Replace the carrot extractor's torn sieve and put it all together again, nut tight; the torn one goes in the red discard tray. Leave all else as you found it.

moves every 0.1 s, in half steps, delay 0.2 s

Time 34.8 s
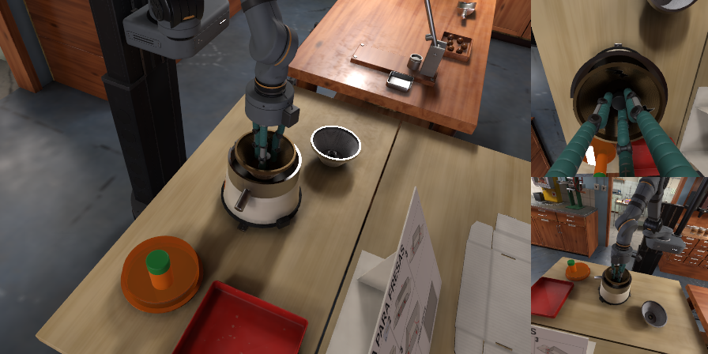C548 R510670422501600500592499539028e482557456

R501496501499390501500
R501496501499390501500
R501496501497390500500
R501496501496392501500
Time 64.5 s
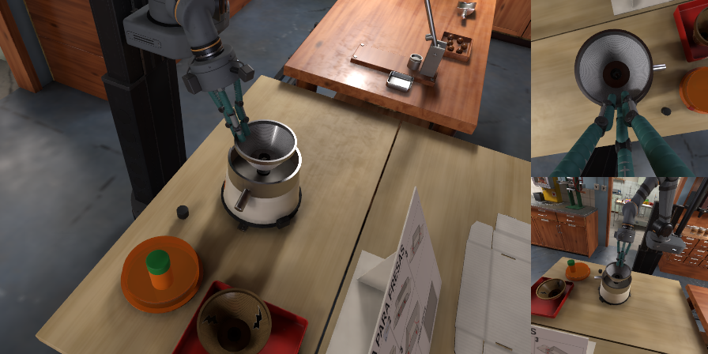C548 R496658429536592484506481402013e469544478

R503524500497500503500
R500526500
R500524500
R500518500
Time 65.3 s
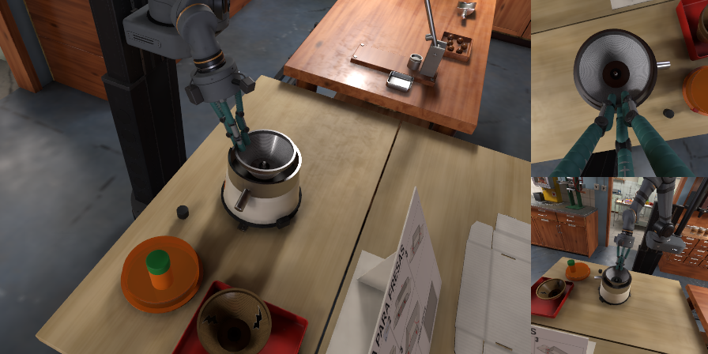C548 R496666428535592482506479403013e471547472

R506500497
R506500497500500500500
R503500500
hold
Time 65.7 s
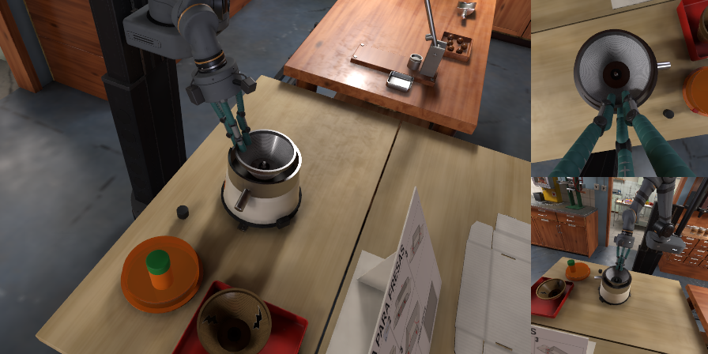C548 R497666428534592483507479402019e471547472

hold
hold
hold
R494486503
R487470504500500500519
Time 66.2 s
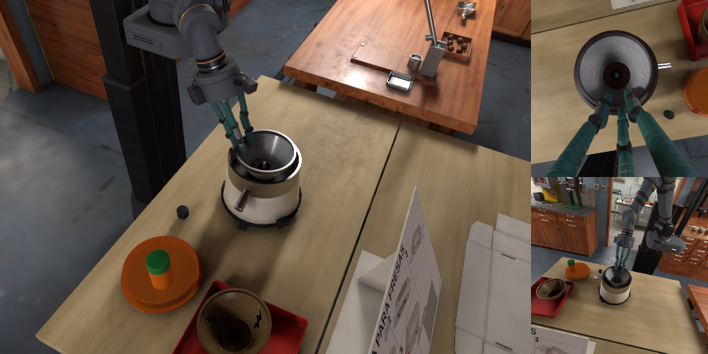C548 R497666428534592482506479402027e471547472

R479456504499496501500
R468450498497486506500
R450468479494468514500
R434494460491448522500
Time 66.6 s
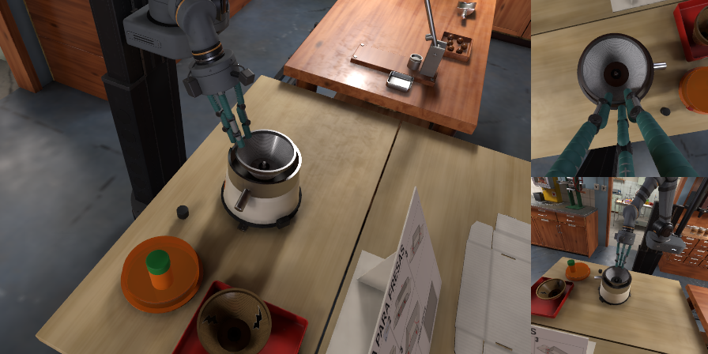C548 R495660429534592482508478403027e469544478

R428524445490432527500
R429548440489422529500
R435566443491418528500
R442576448494418528500
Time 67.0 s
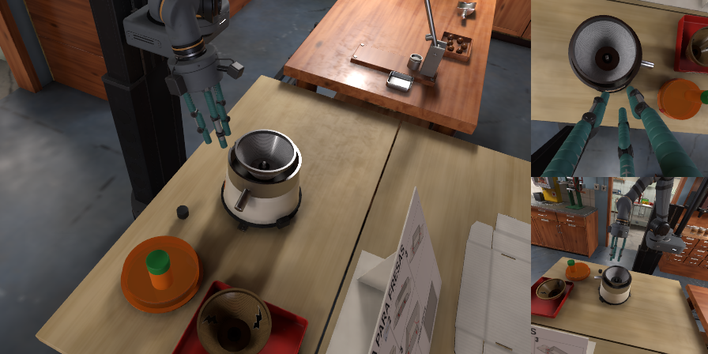C548 R481658421526596487545476414045e464545473

R449584452497418525500
R457588458498420524500
R464590465500424520500
R474586475502434517500
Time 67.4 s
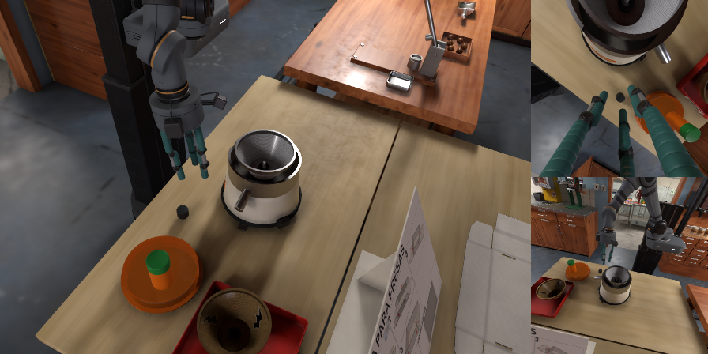C548 R468674410512599496591487460046e460556452

R485566487500458511500
R497542494498482504500
R501518499499496501500
R500504500
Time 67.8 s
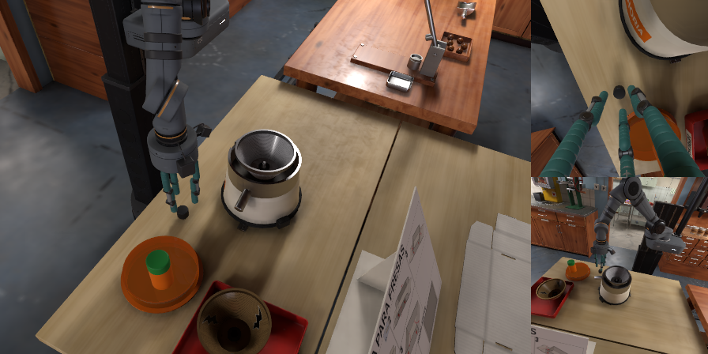C548 R462692404501600500600499506046e460569437

hold
hold
hold
R501508501500496500500
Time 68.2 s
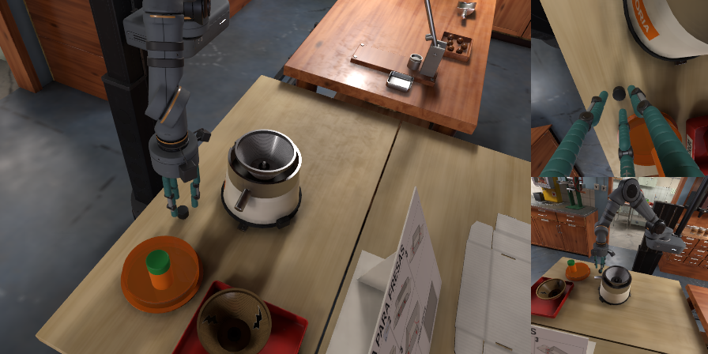C548 R462694404500600500600500508046e460571436

R500516500500492500500
R500522500500484500500
R500522500500478500500
R499522501500476500500
R499522501500480500500
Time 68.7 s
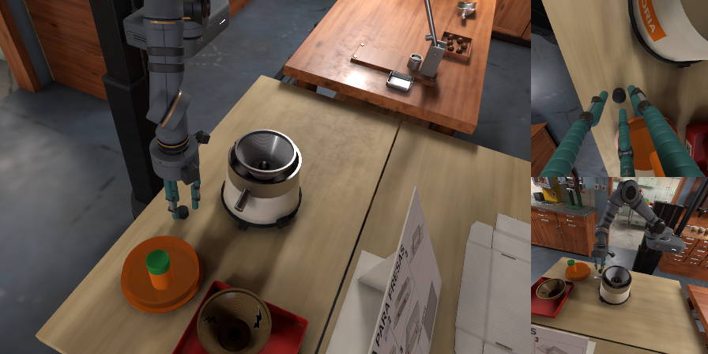C548 R462697404500600500599500515046e460573435

R499520499499488501500
R500516500
R501508499500498500500
hold
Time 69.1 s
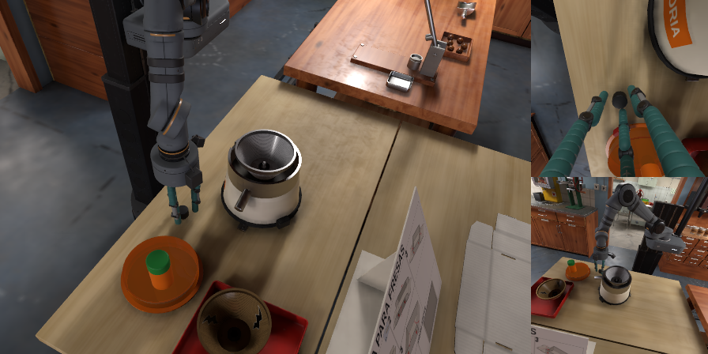C548 R461702404500600500596500529046e460576432

R500500500
R500500500500502500492
hold
R500500500500500500500
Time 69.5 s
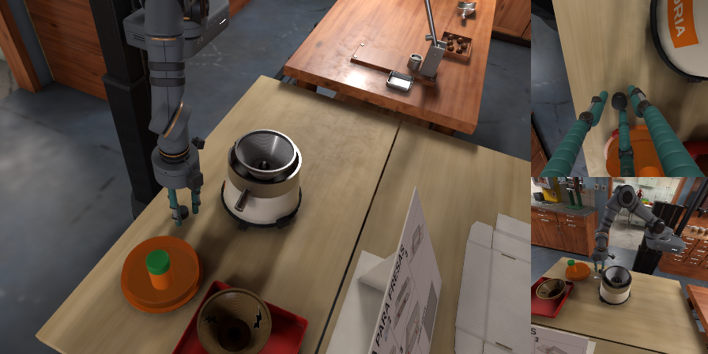C548 R462703404500600500595500530046e460577432

hold
hold
R500500500500500500462
hold
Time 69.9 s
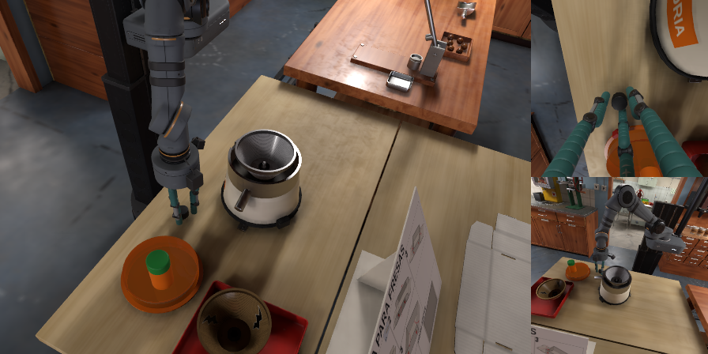C548 R462703404500600500596500530038e461577432

hold
hold
hold
hold
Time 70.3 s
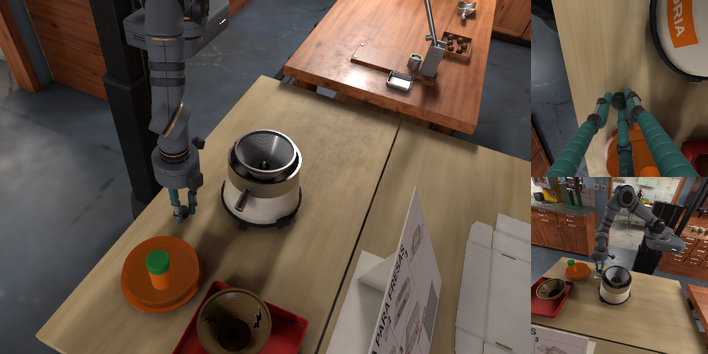C548 R462703404500600500596500530029e460577432

hold
hold
R500484500500498500500
R501466501500494500500
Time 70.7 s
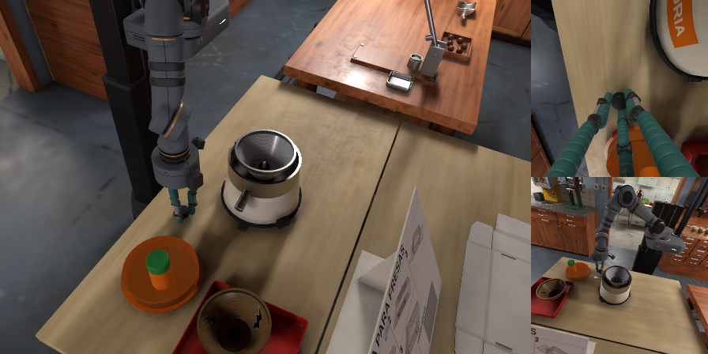C548 R462703404500600500596500530028e460577432

R510438504500480500500
R518414507501464501500
R528400512501450501500
R538400516501442501500
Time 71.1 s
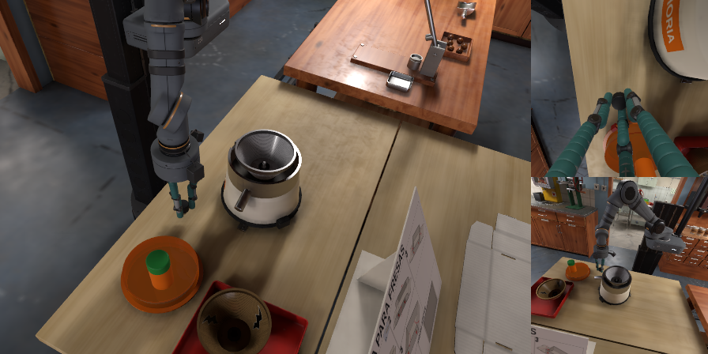C548 R463696404500600499593500536028e461571436

R548404518501440501500
R556408521503438500500
R563414523503438500500
R570420524501440501500
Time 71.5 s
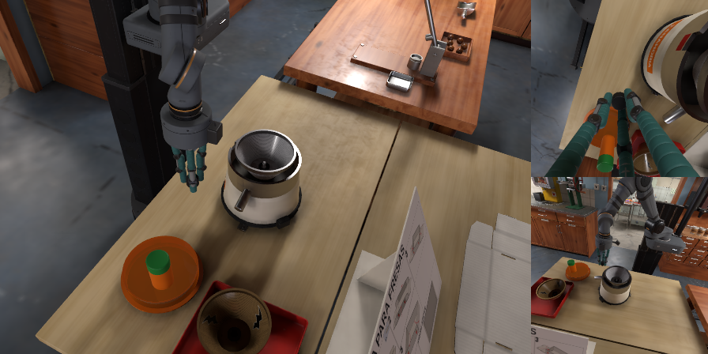C548 R470674407500600499571501571028e464557449

R581432530501440501500
R591448535503438500500
R597474535501438499500
R598504533500442500500
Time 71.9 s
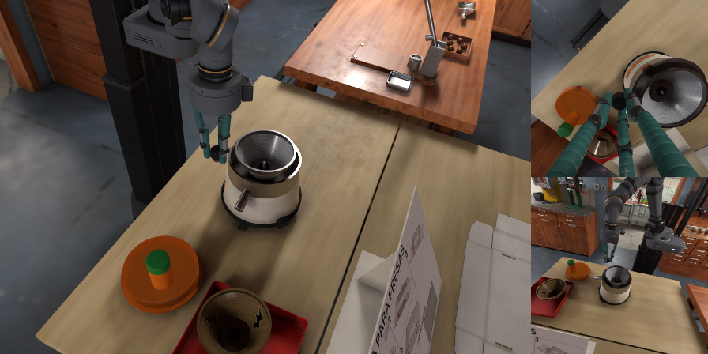C548 R486656413500600499532501595028e470550460

R586538529500448500500
R566560523500456500500
R535556514501474499500
R511538503500490497500
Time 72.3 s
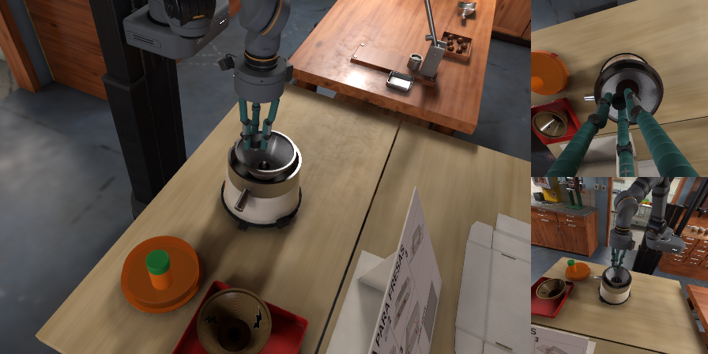C548 R506656420499600500488500599028e480551463

R500520500
R497506500
hold
hold
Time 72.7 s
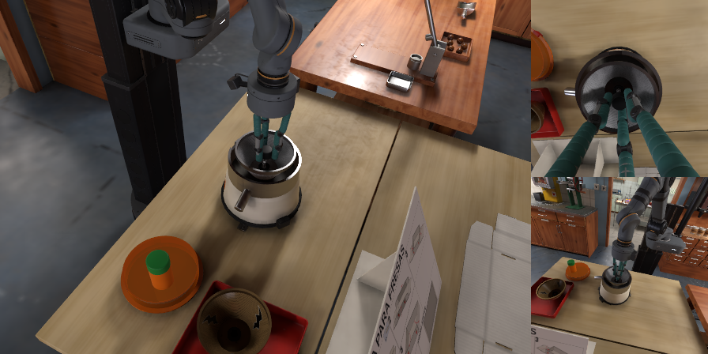C548 R511666422500600500475500597028e485555460

hold
R499504499500496500500
R499510499500494500500
R499516499500494500500
R499518499
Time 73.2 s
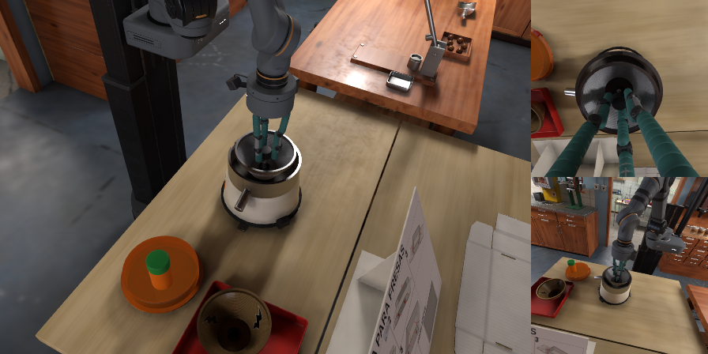C548 R510666422500600500474500597028e485555460

R499516499
R500514500
R500508500
hold
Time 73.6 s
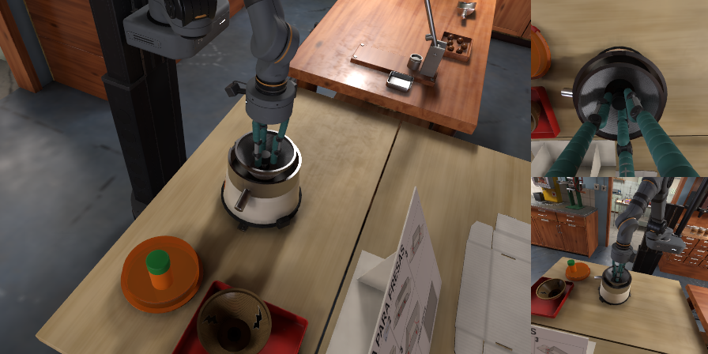C548 R510670422500600500472500596028e486556458

hold
R499504499499542501500
R499504499499586501500
R499504499499602499500
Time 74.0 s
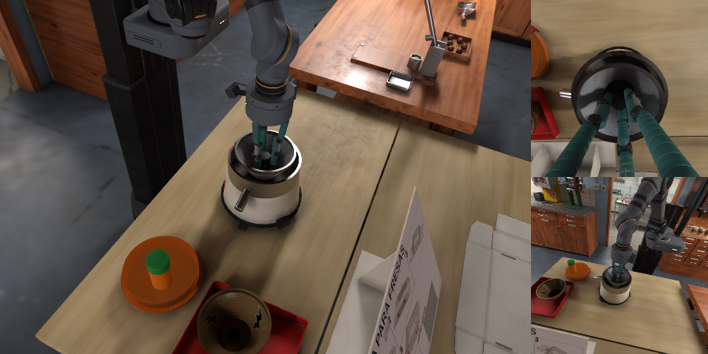C548 R510670422500600501472500596028e486557458

R499504499499604499500
R499504499500604500500
R499504499500604500500
R499504499499604499500
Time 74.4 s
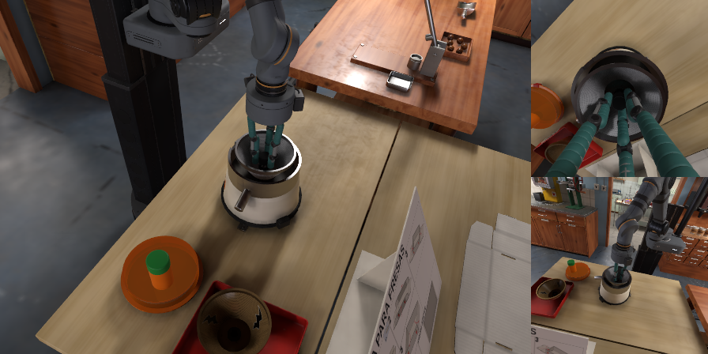C548 R510670422500600500541500591028e488557459

R499502499500604497500
R499502499500604497500
R499502499499604499500
R499502499499604499500
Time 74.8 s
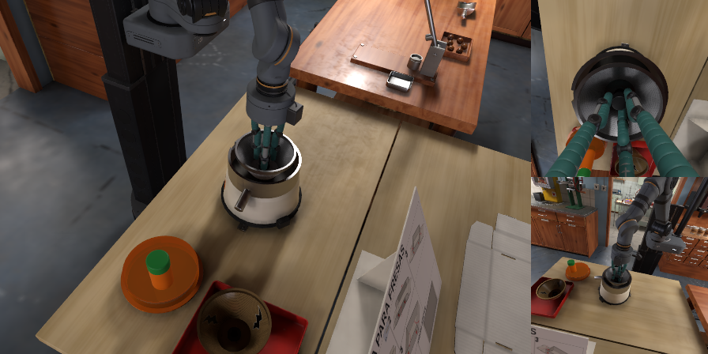C548 R510670422499600500593501536028e490557460

R499502499500604497500
R499502499497604497500
R499502499497604497500
R499502499499604499500
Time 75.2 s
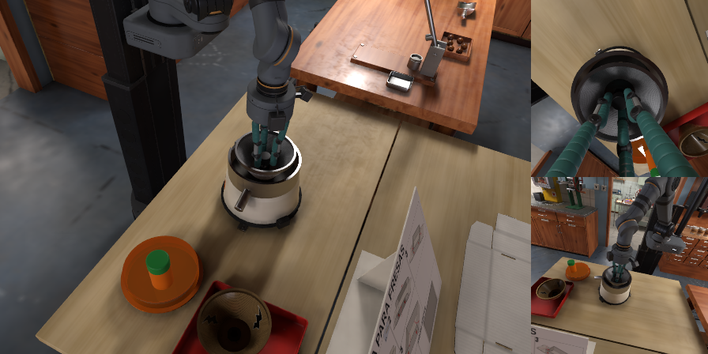C548 R510670422499600501591501459028e491558462

R499502499499604499500
R499502499499604499500
R499502499499604499500
R499502499499604499500
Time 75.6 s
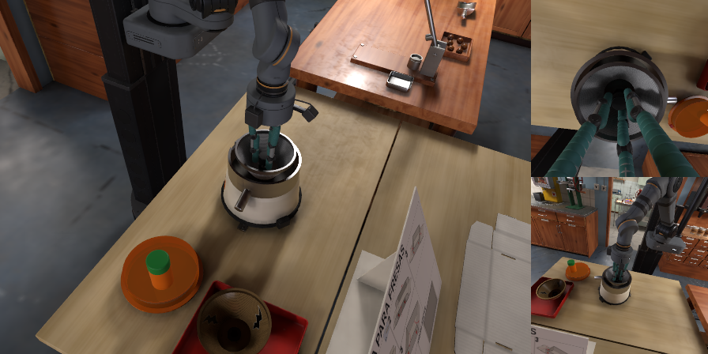C548 R510670422499600500536500407028e493559463

R499502499499604499500
R499502499499604499500
R499502499499598499500
R499500499499560499500
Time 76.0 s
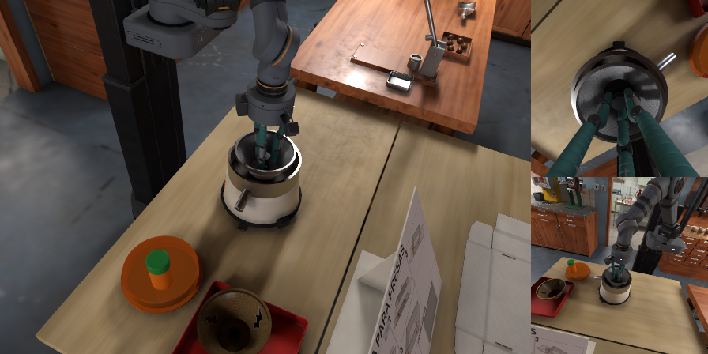C548 R510670422499600500459500409028e494560465

R497500497499522499500
hold
hold
R499500499499492499511
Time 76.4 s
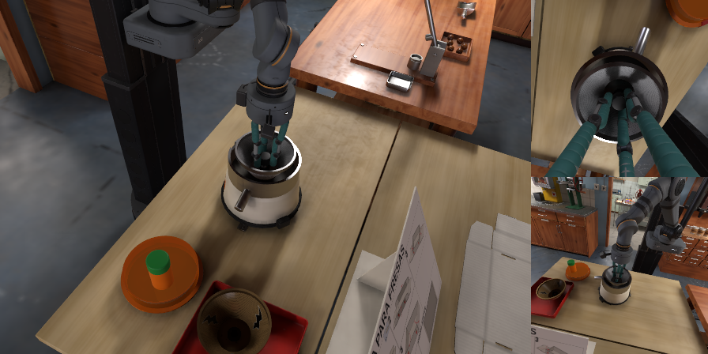C548 R510670422499600501423500436028e495561465

R499500499499480499500
R499500499499446501500
R500500500499410501500
R500500500500396500500
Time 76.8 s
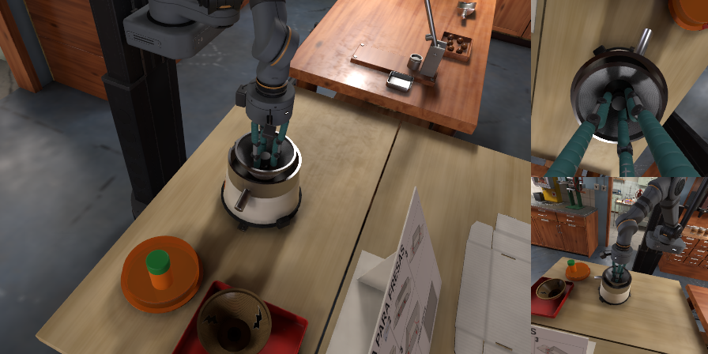C548 R510670422500600500427500432034e494560465

R500500500500394500500
R500500500500392500500
R500500500501392501500
R500500500501392501500
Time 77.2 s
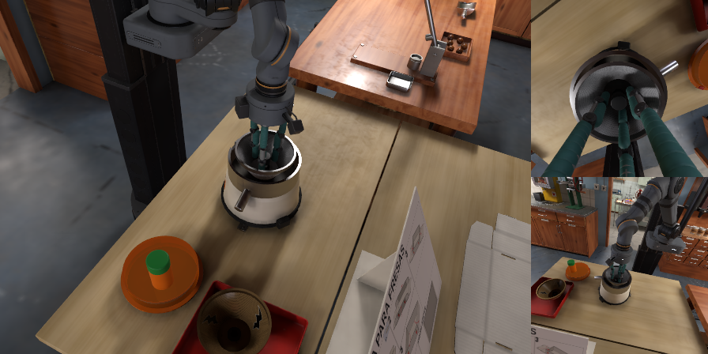C548 R510670422500600500492500400039e493559464

R500500500500392500500
R500500500500394500500
R500500500500394500500
R501500499500394500500
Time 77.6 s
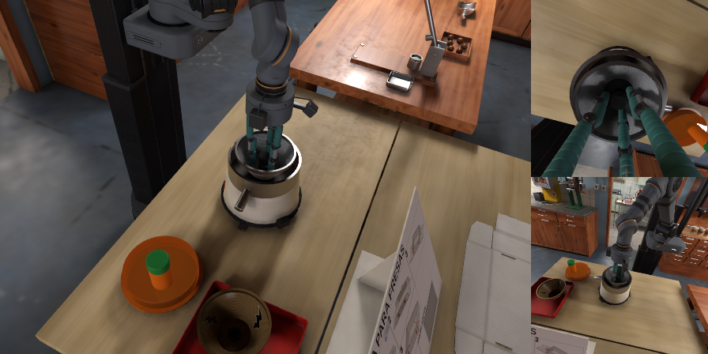C548 R510670422500600500568500427039e492558463

R500500500501392501500
R500502500500392503500
R500502500500394500500
R501500501500394500500
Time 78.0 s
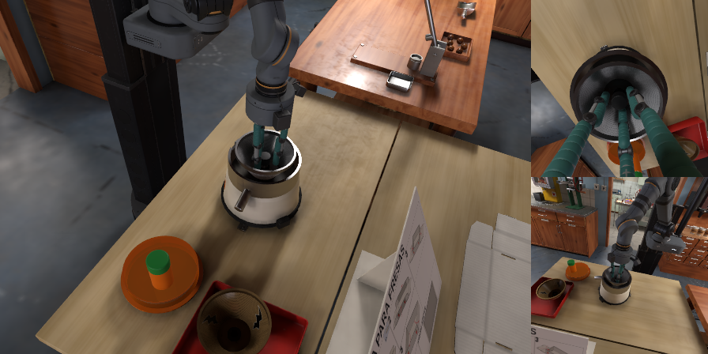C548 R510670421500600500600500500039e491557461

R500498500500392500500
R500500500501392501500
R500500500501394501500
R500500500500394500500
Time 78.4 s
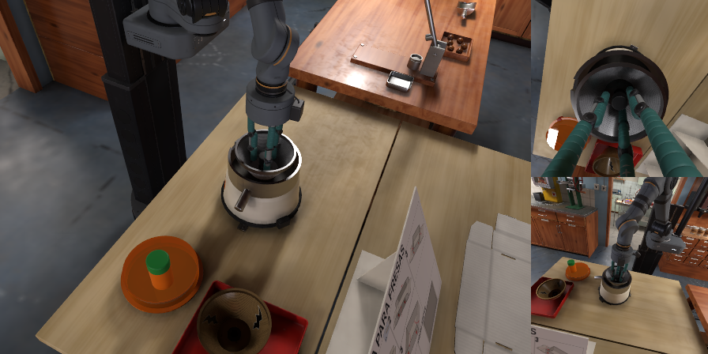C548 R510670422500600499568500573039e489557460

R500500500500394500500
R500500500499392501500
R500500500499392501500
R500500500501394501500
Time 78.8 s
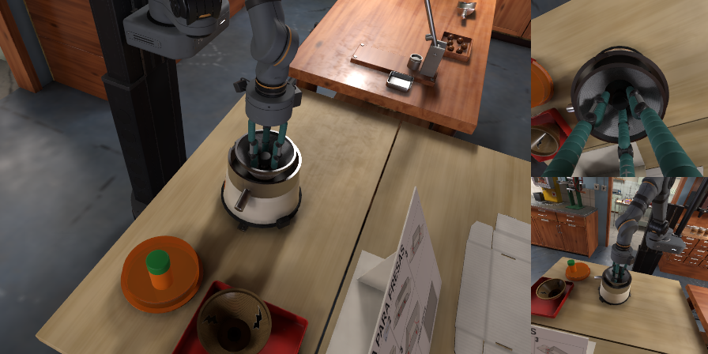C548 R510671422500600500493500600039e487557459

R500500500501394501500
R500500500500392500500
R500500500500400500461
R500500500499446501500
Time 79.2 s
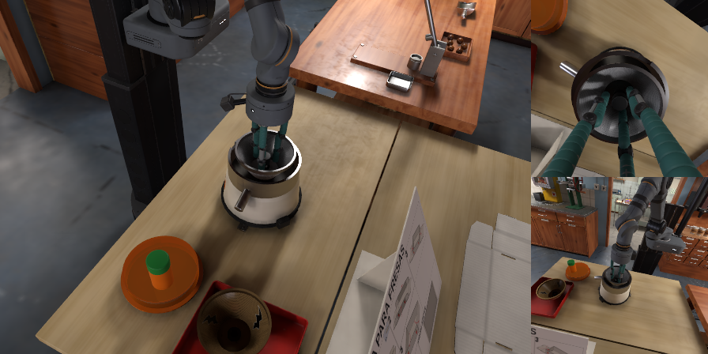C548 R510671422500600500422500563039e486557458

R500500500500498500500
R501500501500550500500
R500500500500588500500
R500500500501602499500
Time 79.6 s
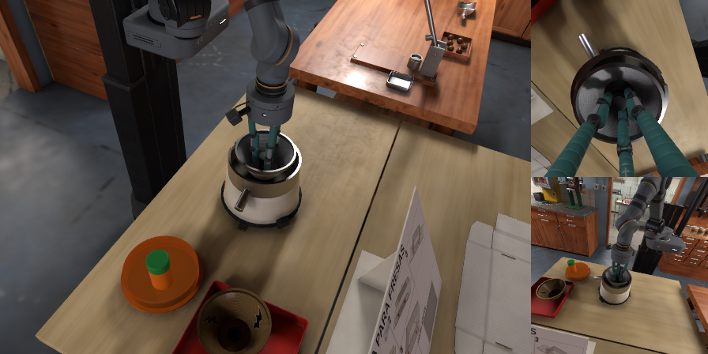C548 R510671422500600500403500526029e485557457

R500500500500604497500
R500500500499606499500
R500500500501606499500
R499500499500604497500
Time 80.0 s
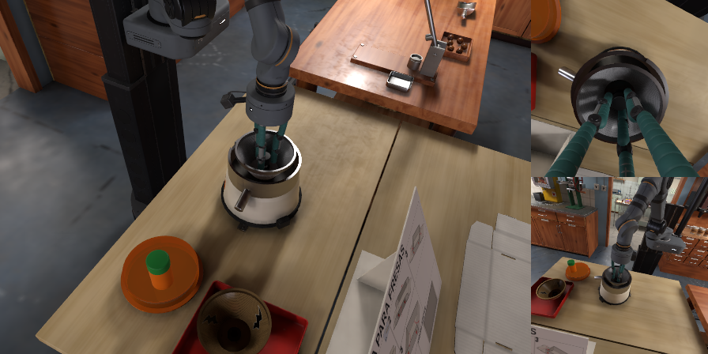C548 R510671422500600500445500583028e486557458

R499500499499604499500
R499500499500604497500
R499500499500606497500
R499500499499606499500
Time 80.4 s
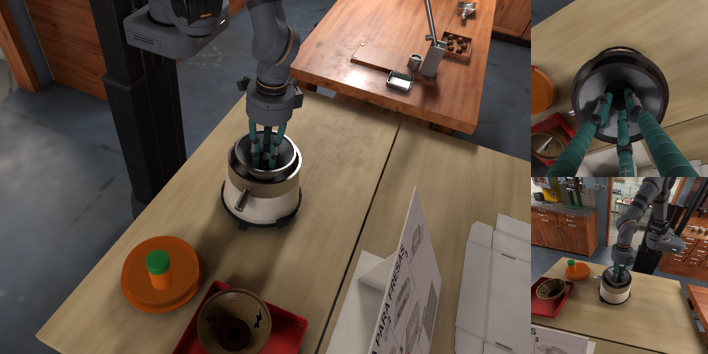C548 R510671422499600500521500598028e488557459

R499500499499604499500
R499500499500604497500
R499500499499604499500
R499500499499604499500
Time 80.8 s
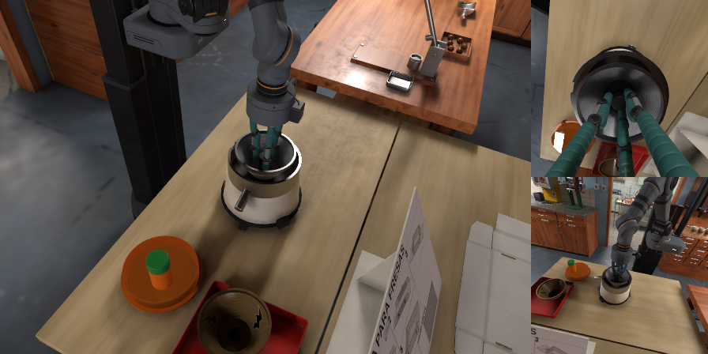C548 R510671422499600500585501552028e490557460

R499500499497604497500
R499500499497604497500e500498503
R499500499499604499500
R499500499499604499500
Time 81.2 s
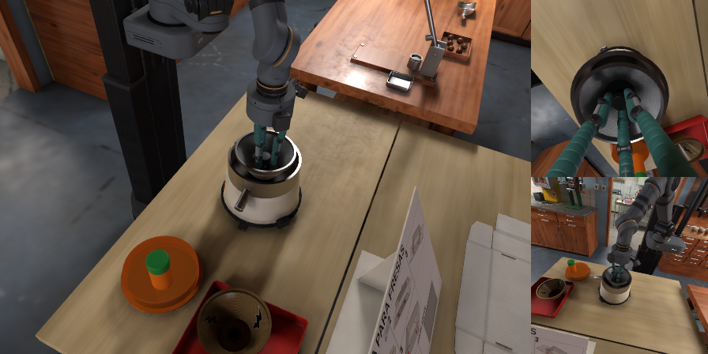C548 R510671422499600501597501476028e492558462

R499500499499604499500
R497500497499604499500
R497500497499604499500
R497500497499604499500
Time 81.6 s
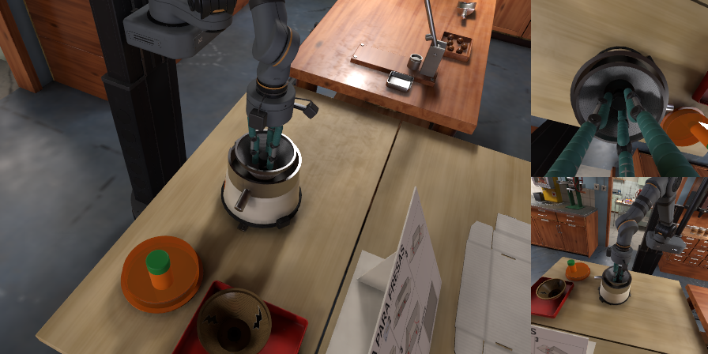C548 R510671422499600501550501413028e492558462

R497500497499604499500
R497500497499606499500
R497500497497604500500
R499500499499604501500
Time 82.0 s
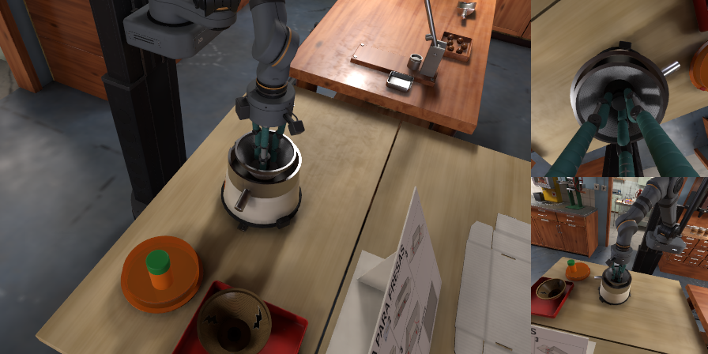C548 R510671422500600501473501404028e494559464

R499500499500598500500
R497500497500560500500
hold
hold
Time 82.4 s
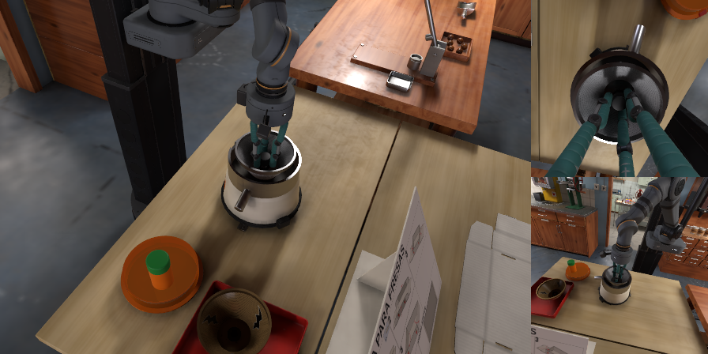C548 R510671422500600500413500451028e495561465

hold
R499500499500500500500
hold
hold
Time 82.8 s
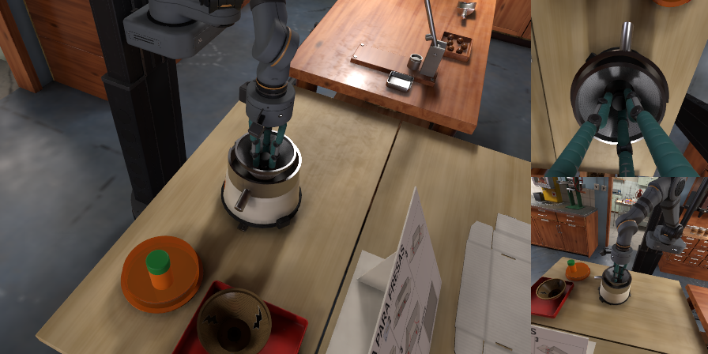C548 R510671422500600500409500459028e495561466

hold
R499500499500492500511
R499500499499478501500
R499500499499444501500
R500500500500412500500
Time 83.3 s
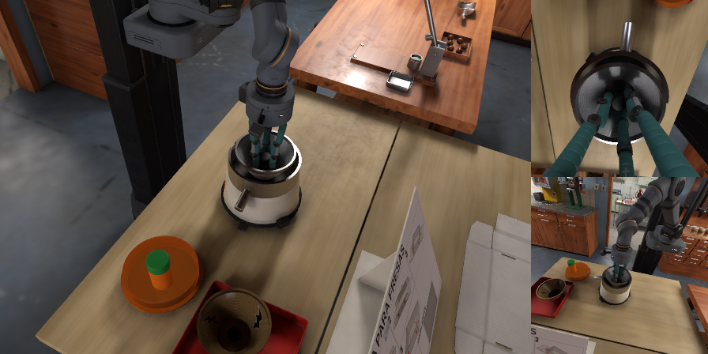C548 R510671422500600500410500456031e495561466

R501500501501398501500
R501500501501396501500
R500500500500396500500
R500500500500396500500
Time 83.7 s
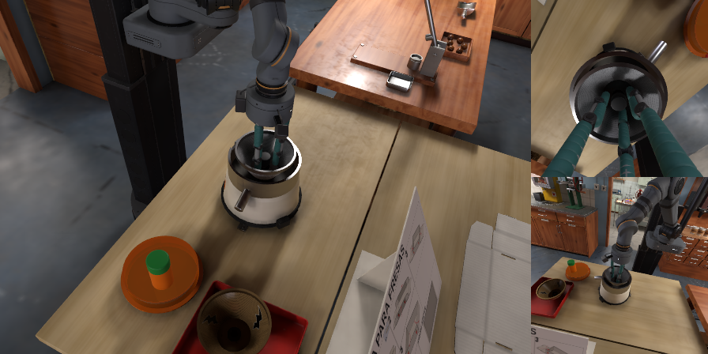C548 R510671421499600500456500410039e494560465

R500500500500396500500
R500500500501396501500
R500500500501396501500
R500500500500396500500
